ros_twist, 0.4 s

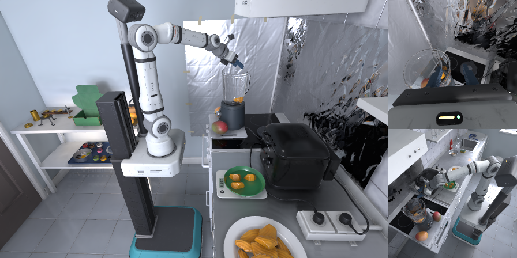R 490 322 439, 68 38 -62, 51 -86 3, 51. Base. Camera 331 -857 736, -9 85 -52, 100 7 -5

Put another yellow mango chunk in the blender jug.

twist: {linear: {x: 0.004, y: -0.259, z: -0.093}, angular: {x: -0.11, y: -0.15, z: -0.23}}
gripper: {position: 0.051}
cmd_vel: {linear: {x: 0.000, y: 0.000}, angular: {z: 0.000}}
